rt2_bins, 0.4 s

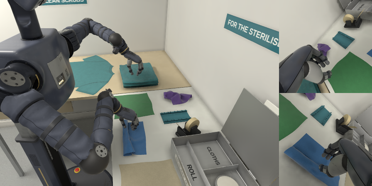R 385 42 928, -3 -1 -100, 96 27 -4, 20, tips 15 29 125, 21 65 126, 4 65 125, -13 65 122, -27 67 110. L 400 316 1093, 0 0 -100, -100 3 0, 17, tips 15 -31 124, 21 -62 125, 4 -63 125, -13 -63 121, -27 -65 109. Base. Camera 496 -663 1611, -6 83 -56, 100 6 -1

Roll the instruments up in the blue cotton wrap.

0 127 128 135 138 95 126 201 128 128 128 128 128 128 128 128 128 128 128 128 128 128 128 131 128 147 128 128 128 211 128 128 128 128 128 128 128 128 128 128 128 128 128 128 128 128 128 128
